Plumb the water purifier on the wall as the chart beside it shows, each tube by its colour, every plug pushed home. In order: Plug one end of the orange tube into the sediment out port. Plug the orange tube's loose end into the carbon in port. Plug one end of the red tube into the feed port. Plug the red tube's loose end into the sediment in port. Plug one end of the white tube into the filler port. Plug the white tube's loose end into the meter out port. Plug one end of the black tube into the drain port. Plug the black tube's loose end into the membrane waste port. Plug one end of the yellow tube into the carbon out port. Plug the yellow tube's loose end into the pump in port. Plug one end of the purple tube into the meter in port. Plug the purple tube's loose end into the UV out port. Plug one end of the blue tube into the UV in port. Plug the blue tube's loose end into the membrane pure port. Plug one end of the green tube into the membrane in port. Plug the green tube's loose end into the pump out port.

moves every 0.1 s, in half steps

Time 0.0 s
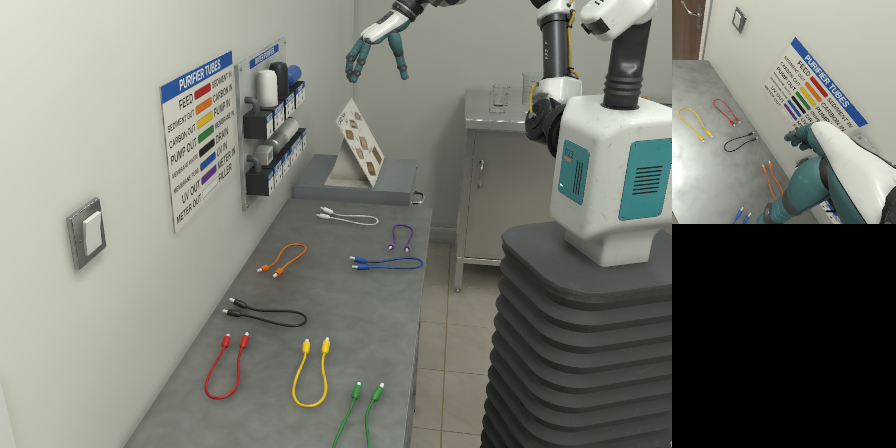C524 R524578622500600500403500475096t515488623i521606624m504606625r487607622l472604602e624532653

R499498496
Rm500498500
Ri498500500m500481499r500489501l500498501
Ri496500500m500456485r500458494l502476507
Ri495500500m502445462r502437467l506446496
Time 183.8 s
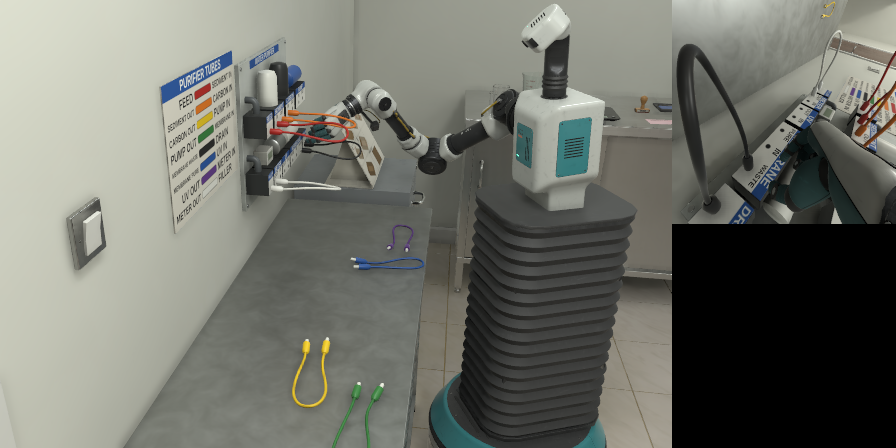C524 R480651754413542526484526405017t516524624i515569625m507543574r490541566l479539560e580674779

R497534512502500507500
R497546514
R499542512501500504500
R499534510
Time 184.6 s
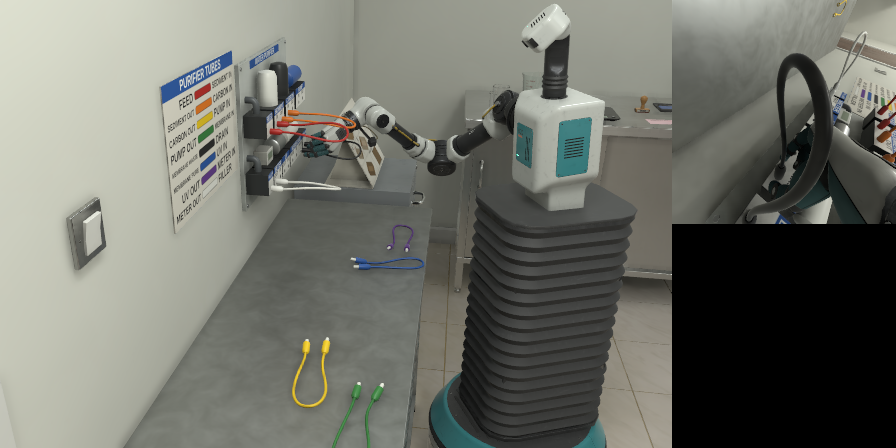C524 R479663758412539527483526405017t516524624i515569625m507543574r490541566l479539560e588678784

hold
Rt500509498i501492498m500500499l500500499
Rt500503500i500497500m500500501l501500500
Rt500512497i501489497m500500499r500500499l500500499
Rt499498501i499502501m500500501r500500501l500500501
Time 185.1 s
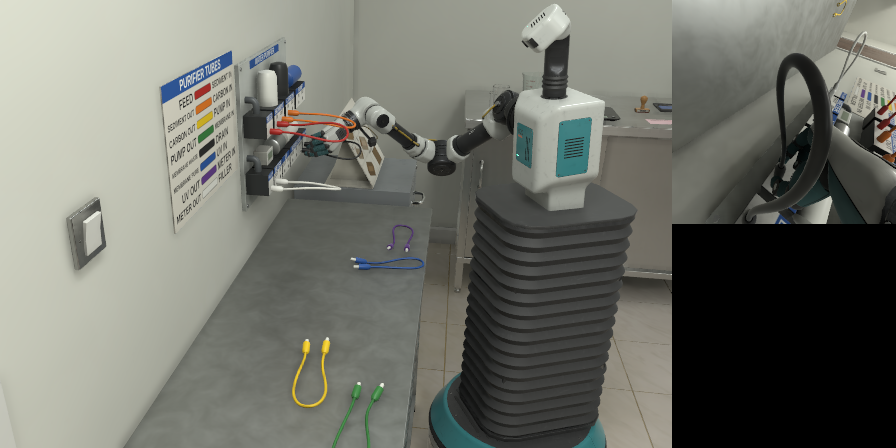C524 R479663758412539527483526405005t515532623i516561624m507543573r490541565l479539559e588677784

Rt501508498i501493498m500500499r500500499l500500499
Rt501511497i501489497m500500497r500500497l500500497
Rt503523491i504478491l501500497
Rt503527488i505474488m500500497r500500497l501500497
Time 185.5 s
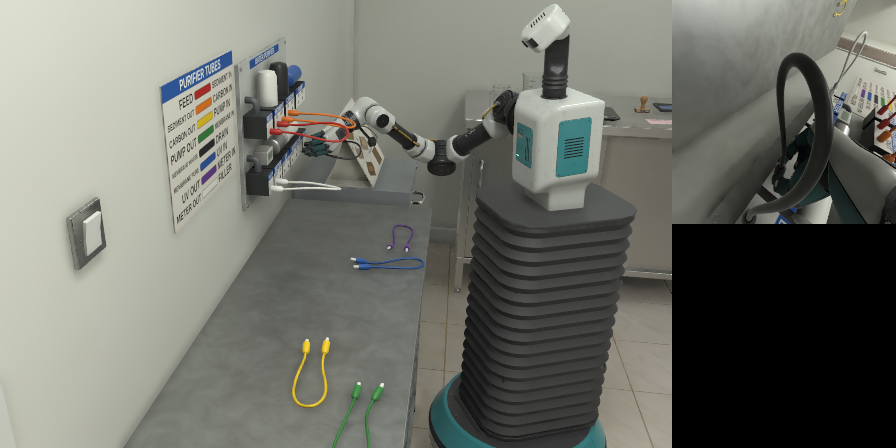C524 R478663758412539527483526405002t516535622i518559624m507543571r490541563l479539557e588677784

Rt504531485i505471485m500500497r500500497l501501498
Rt504531485i504470484m500500497l500500498
Rt505533484i507468483m500500497r500500497l500500498
Rm500500497l500500498
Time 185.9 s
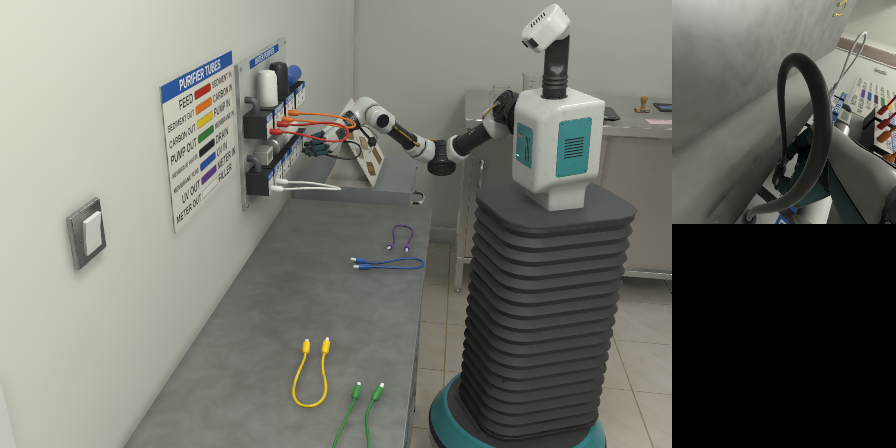C524 R479663758412539527483526405001t515535623i516559624m507543567r491540559l479539554e588677784

Rm500500497r500501497l500501498
hold
Rm500501498r499501498l500501499
hold
hold
Rm500501499r500502499l500501499
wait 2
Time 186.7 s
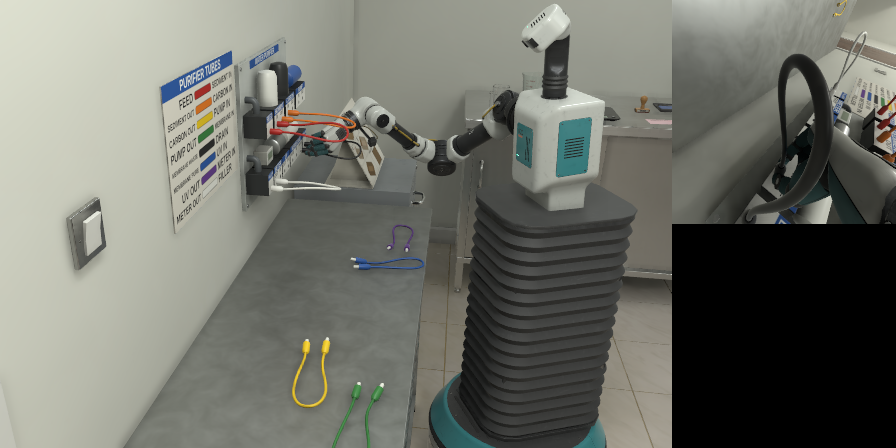C524 R479663758412539527483526405002t515535623i516559624m507545563r490543556l478542551e588677784

R500494498
hold
hold
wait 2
R496496501499500498500
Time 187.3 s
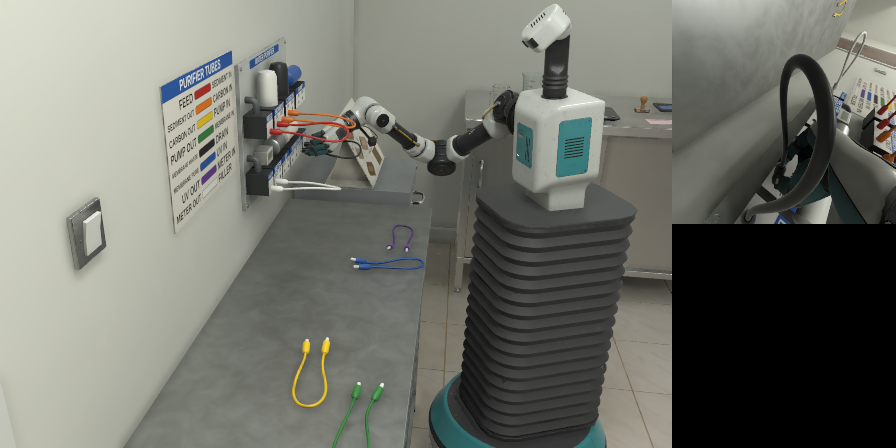C524 R479663758412539527483526405002t516535623i516559624m507545563r490543556l478542551e588677784

R491496502499498496500
R489494503
R486494505
R486496505
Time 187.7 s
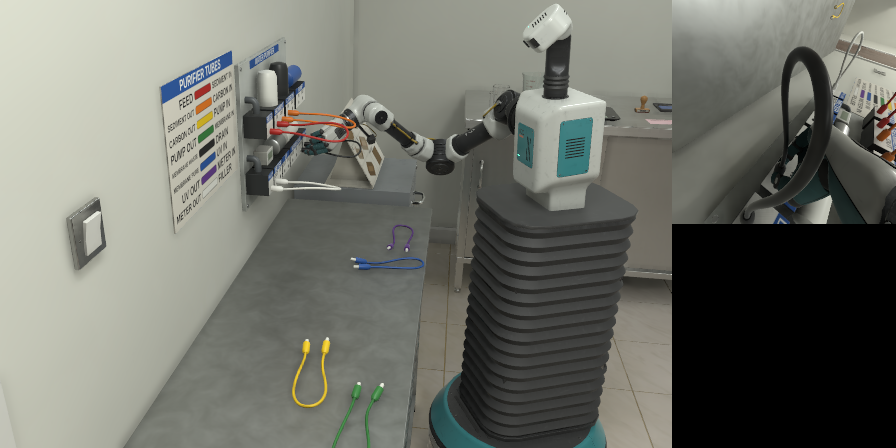C524 R478663758413541525484526405002t517535623i516559624m507545563r490543556l478542551e586677783

R487496503
R485498500
R484498500t501533483
R485500502
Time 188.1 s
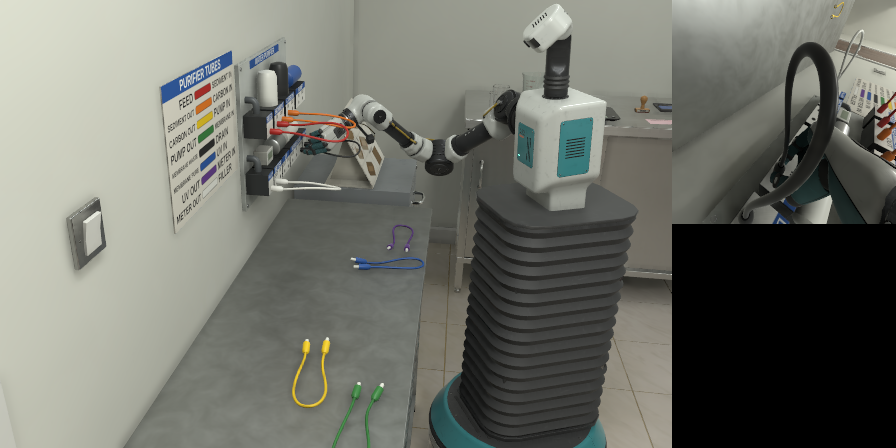C524 R477662758413541525484526405002t519535623i516559624m507545563r490543556l478542551e585677782

R489502501
R489502503
R488502505
R488500505
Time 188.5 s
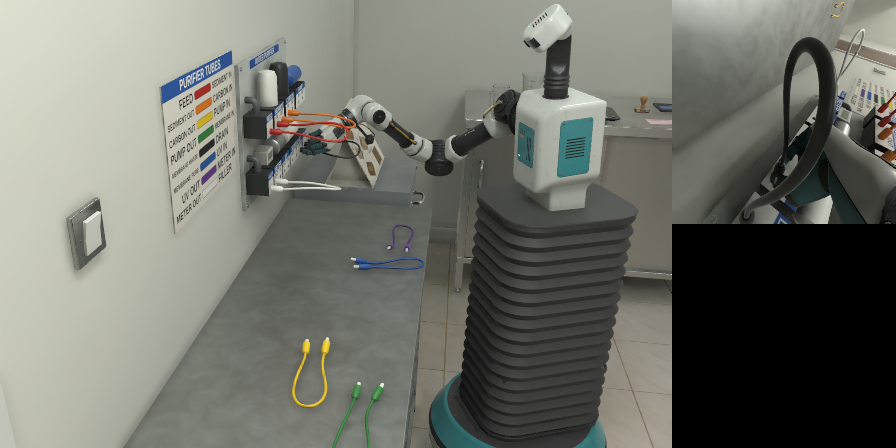C524 R477663758412541525485526405002t518535623i516559624m507545563r490543556l478542551e585677782

R490498506t499533483
R488496505
R489496503
R489496501t502533483
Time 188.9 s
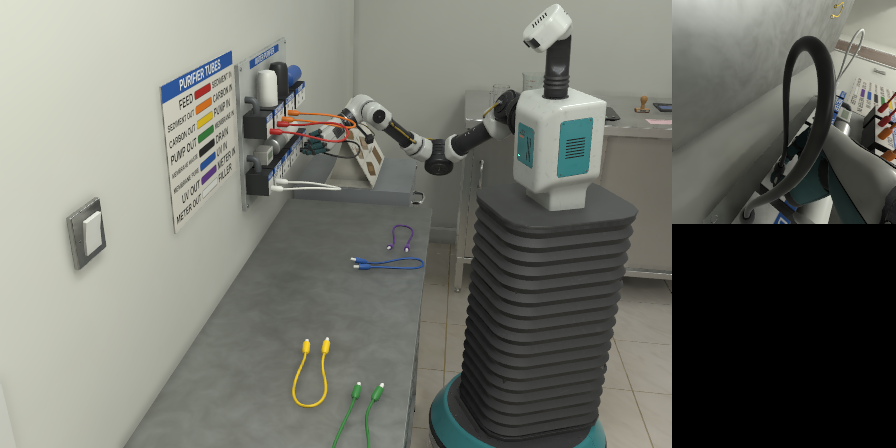C524 R477663758413542525485526405002t518536623i516559624m507545563r490543556l478542551e585677782

R488496499
R488498499
R489500501
hold
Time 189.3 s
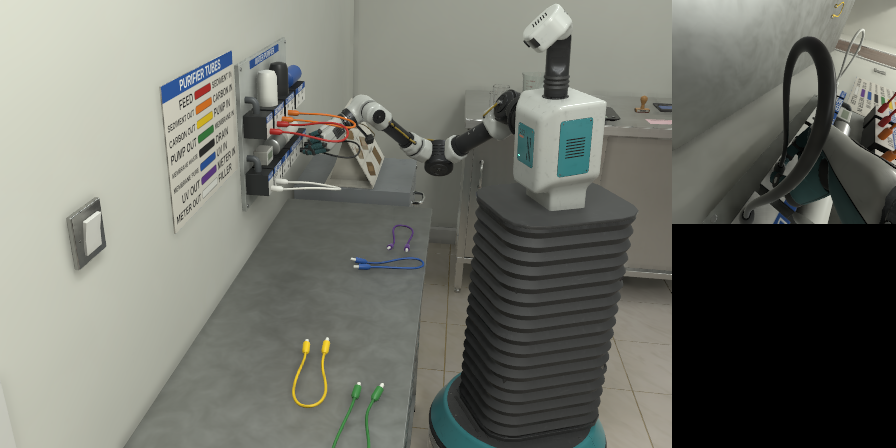C524 R477663758413541525485526405002t519535623i516559624m507545563r490543556l478542551e585677782

R489500503500502500500
R495500503
R500498500
R505498497
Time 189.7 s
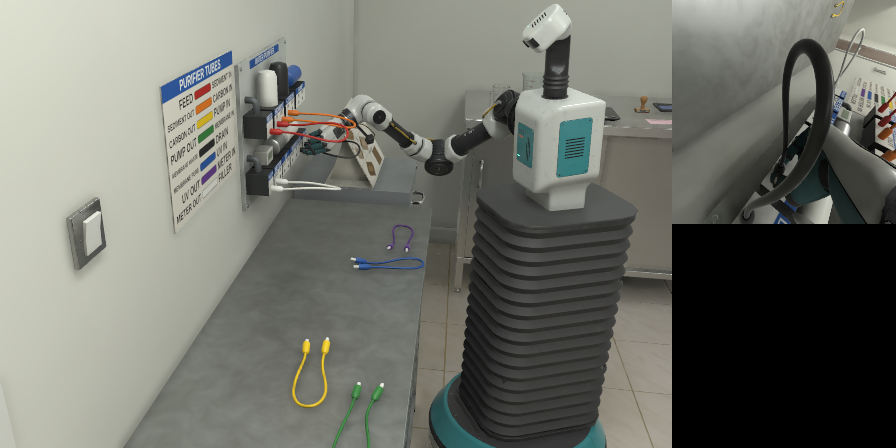C524 R477663758413542526484526405002t518535623i516559624m507545563r490543556l478542551e585677783

R509498496
hold
hold
hold
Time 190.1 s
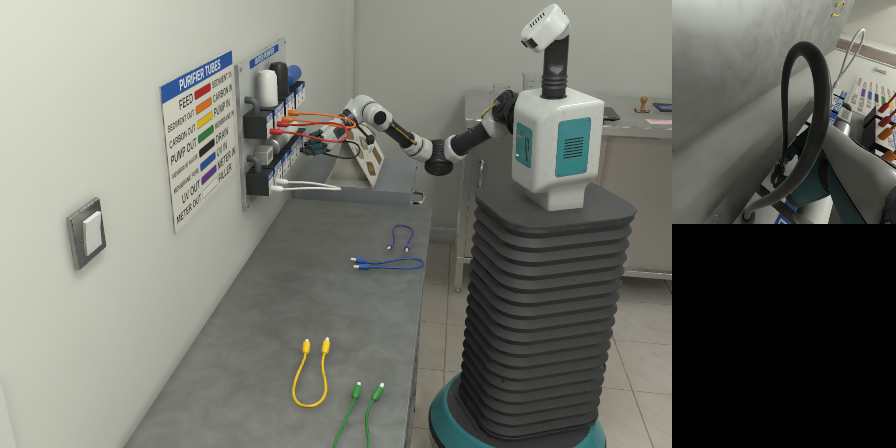C524 R477663758413541526484526405002t518535623i516559624m507545563r490543556l478542551e586677783

R500496498t501518493i503483493
R497496497t501500500i500499500
Rt500498500i500502500
R499496498500500502500t500496500i500504500
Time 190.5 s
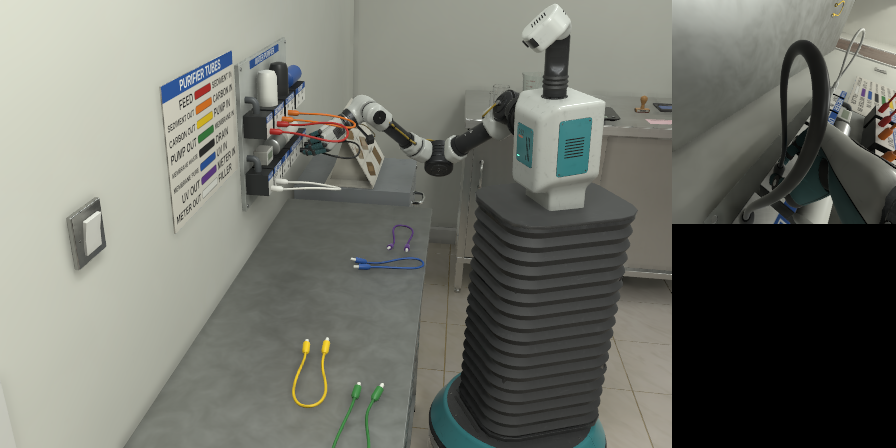C524 R477663758413541526484526405006t518532623i516561624m507545563r490543556l478542551e585677782

Rt499493500i500507500m500500502r500499502l500499501
R502494499t497492501i499508501m500498506r500497503l501497503
R514474493i499504501m499498507r500499505l500499504
R526448486t498498501m499499507r500499503l500499503
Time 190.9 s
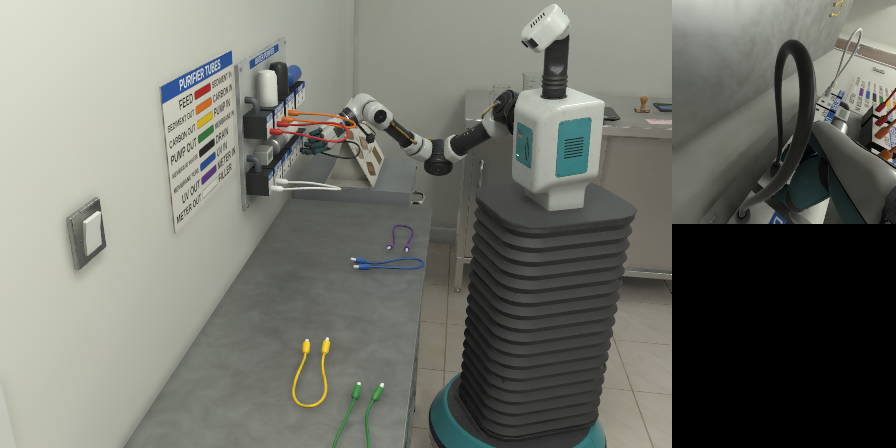C524 R478660758413541526484525405016t516524624i515569625m506543569r490541560l478540554e585677783

R535420476496504499500m500500505r500500502l500501504
R538404471492508500500i500500501m500500502r500499505
R535388474481520501500m500500502
R533374484469532500500r500500504l500500501
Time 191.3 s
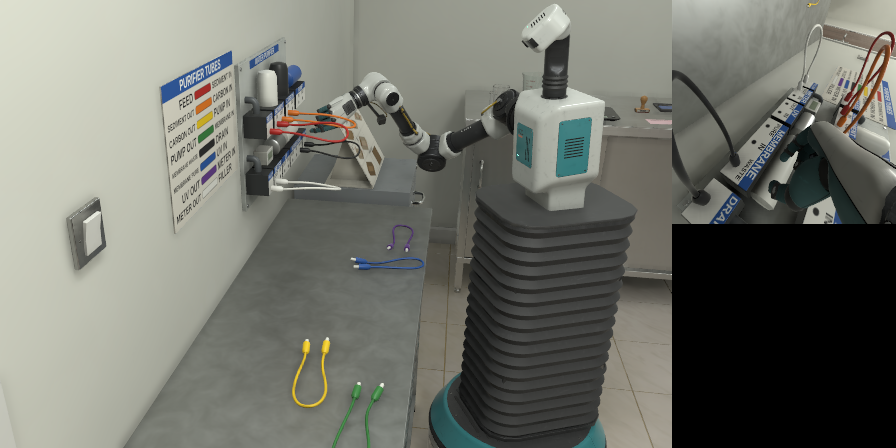C524 R485640753415544530474516405016t515525625i515569626m506543573r490540565l478540558e580672781

R531372493460538502500
R532378496458538504500r500500501l500499501
R533390498458534504500
R536402497460532504500
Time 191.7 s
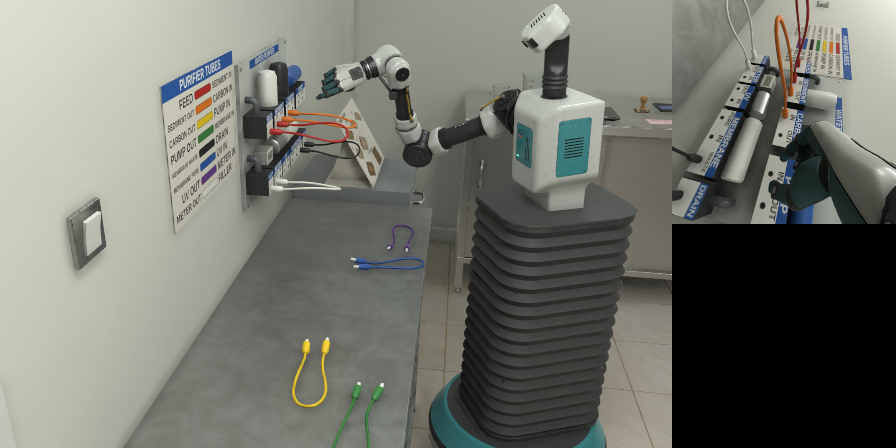C524 R492617753423553536451488414016t515525625i515569626m506543574r490540566l478539559e567665771

R535416499464528505500l501500501
R534428496468522504500
R530444497474516504500
R523458498481512503500
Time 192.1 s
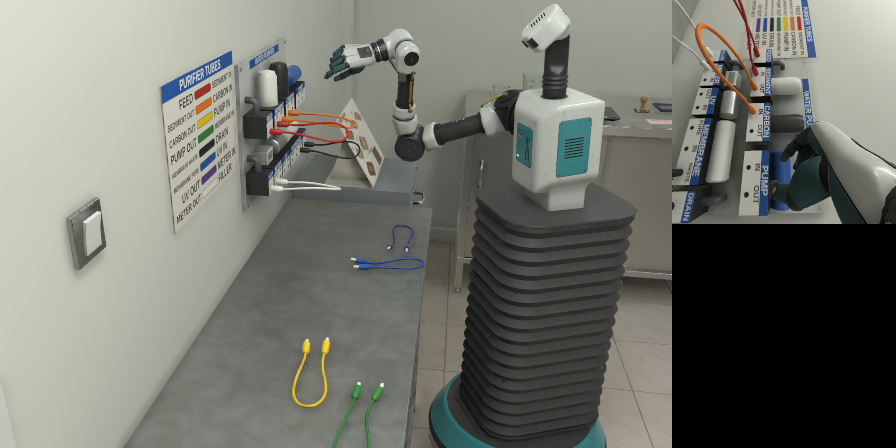C524 R498604753427559535439469427016t515525625i515569626m506543574r490540566l479540559e560658764

R513476499489508501500
R505490497496504501500
hold
hold
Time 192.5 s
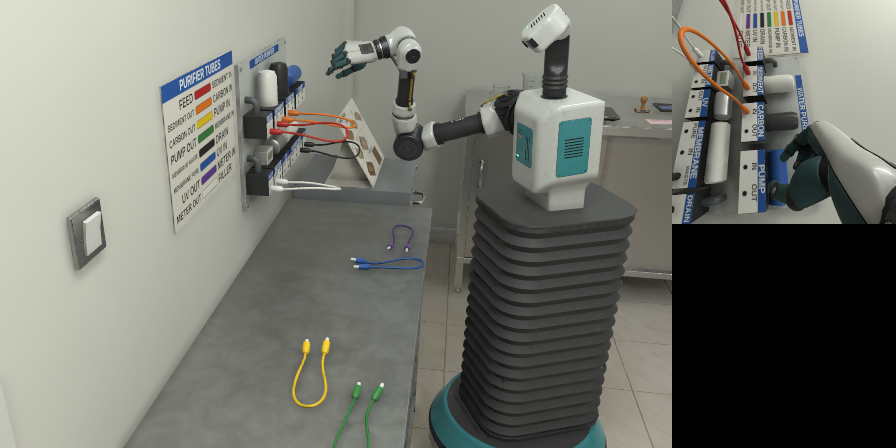C524 R499603753428560535438466430016t515525625i515569626m506543574r490540566l479540559e559657762

B501501501
B504507508
R503496497 B511518520
B518531534
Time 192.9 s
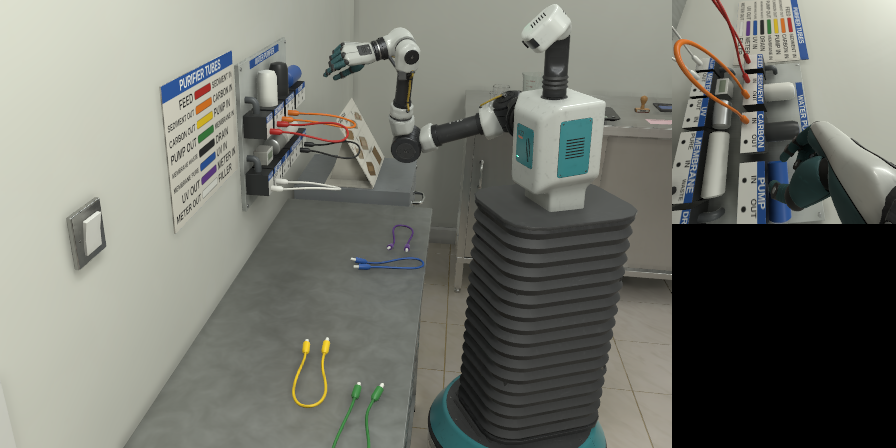C524 R496602744426560532440465428016t515525625i515569626m506543574r490540566l479540559e556657755

B524541546
B529550555
B530553558
B529551557
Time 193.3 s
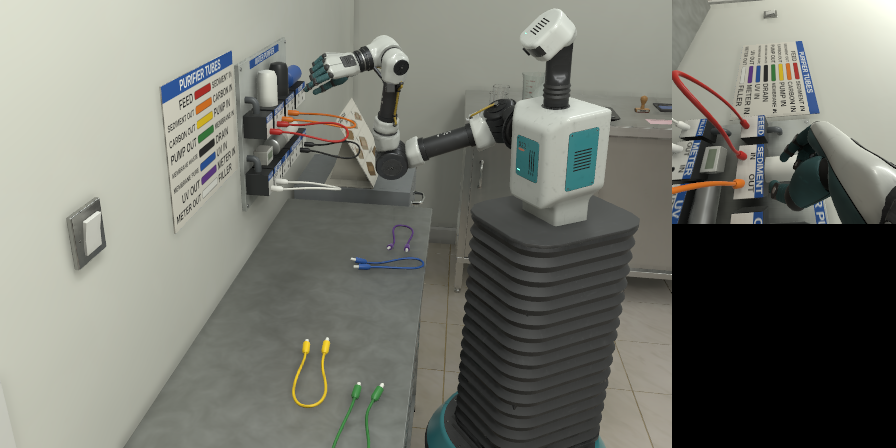C524 R483603693422560520453466419016t515525625i515569626m506543574r490540566l479540559e542657718

B527547553
B522538542
B516527530
B508513516
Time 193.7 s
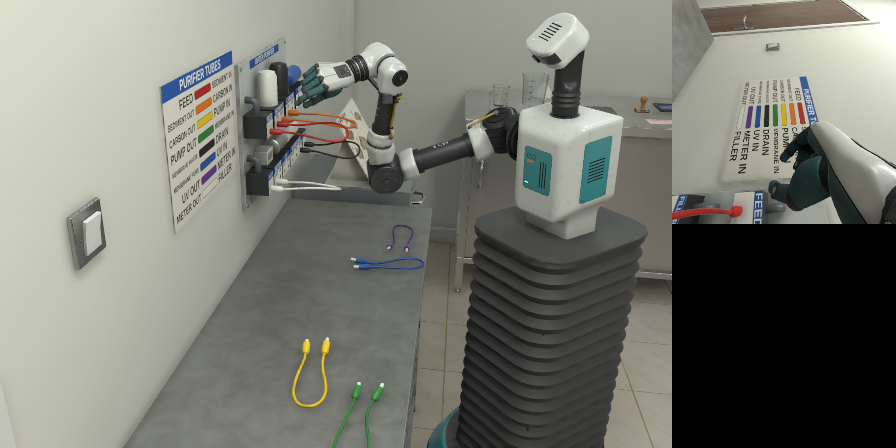C524 R480602658421560512462466414016t515525625i515569626m506543574r490540566l479540559e535656690

B505507509
B511510515
B521519527
B531527539
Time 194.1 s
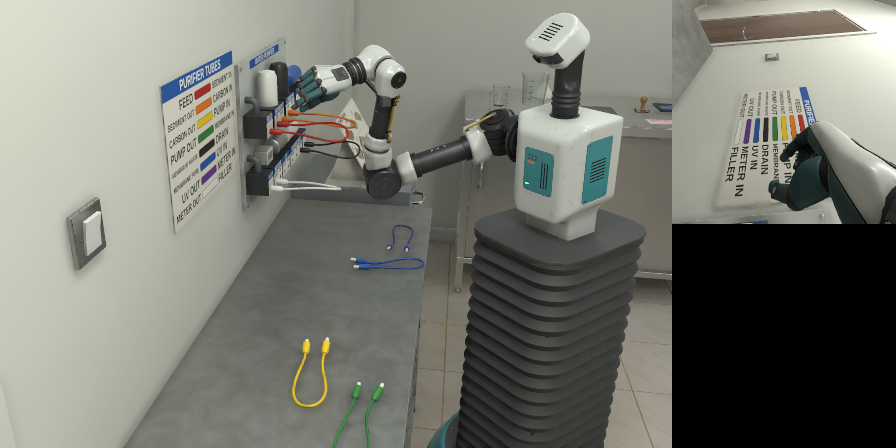C524 R478602645420560506467465412016t515525625i515569626m506543574r490540566l479540559e531657676

B538534548
B542540555
B542541556
B539537552
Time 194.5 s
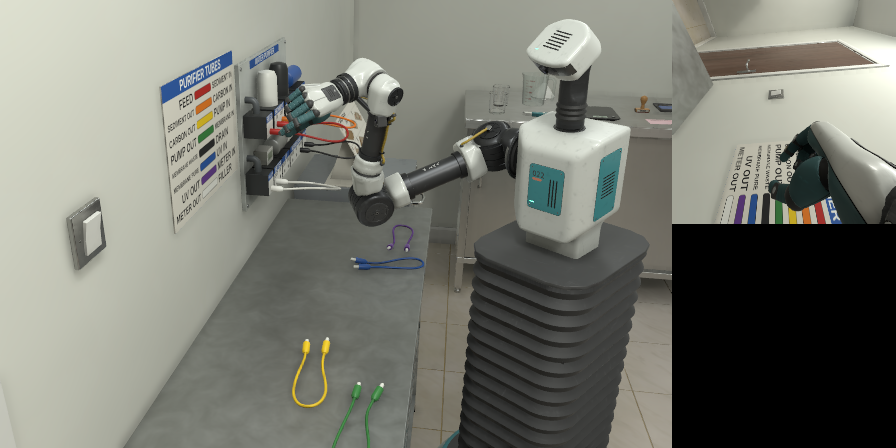C524 R475603592420560494481466408016t515525625i515569626m506543574r490540566l479540559e523657635

B535533547
B529526538
R503496505 B519517526
B509508512
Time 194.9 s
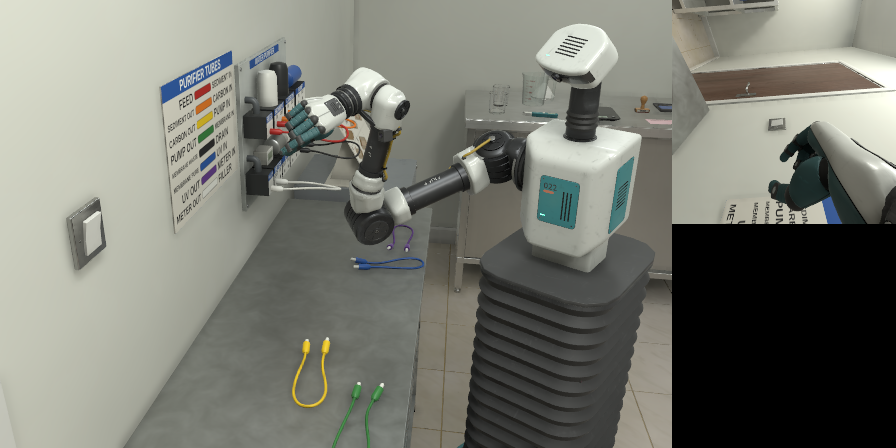C524 R478603562421560487490466406016t515525625i515569626m506543574r490540566l479540559e521656608

hold
hold
hold
hold
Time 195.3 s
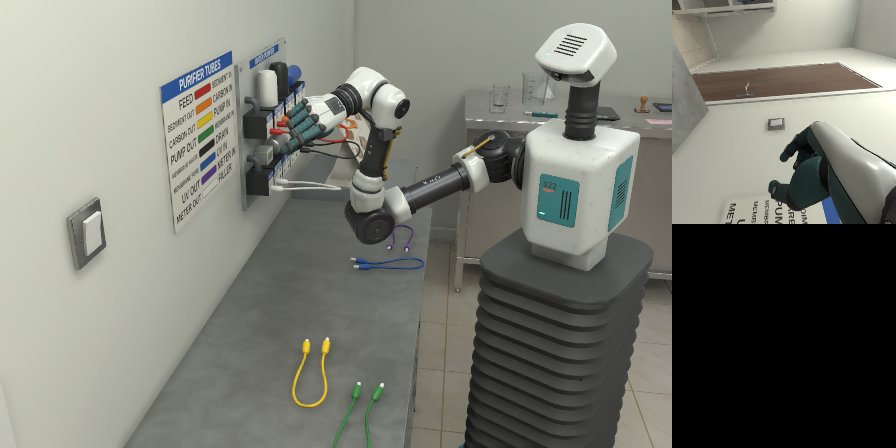C524 R478602565421560486491466407016t515525625i515569626m506543574r490540566l479540559e521656607

hold
hold
hold
hold
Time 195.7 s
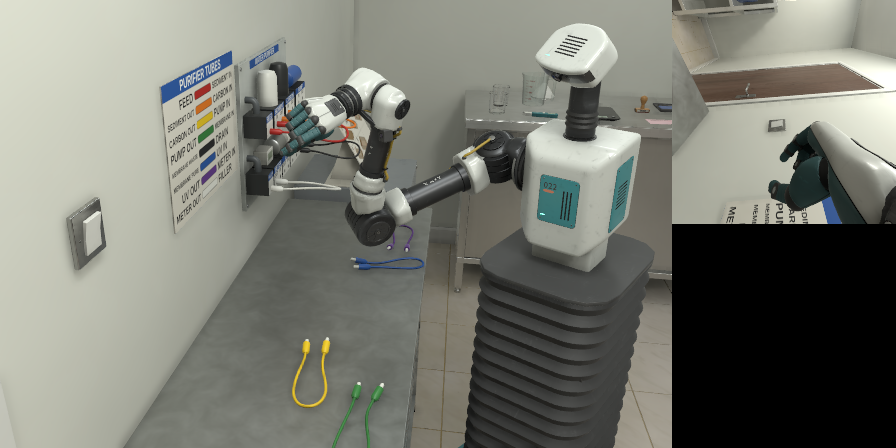C524 R478602563421560486491466406016t515525625i515569626m506543574r490540566l479540559e521657605

R492512500498508493500
R477528494496516483500
R463548491494526474500
R456558493493532469500
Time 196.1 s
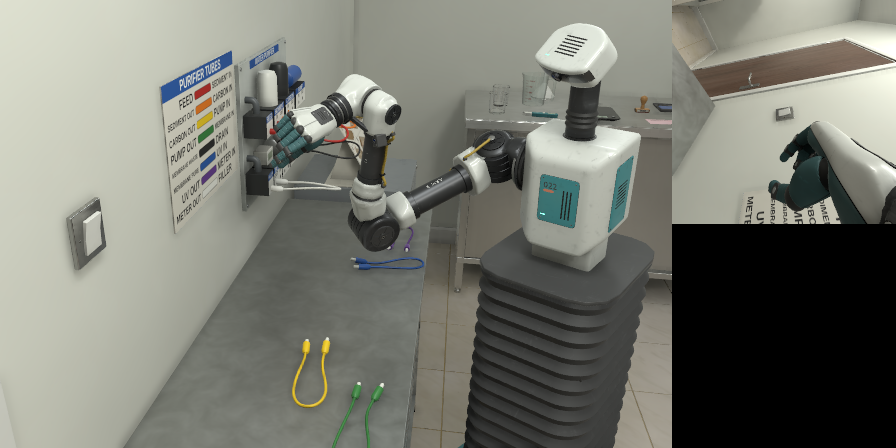C524 R472610563429570494473466410016t515525625i515569626m506543574r490540566l479540559e523658602

R452576494492540465500
R454584495495544464500
R462594495499546465500
R471602493502550468500
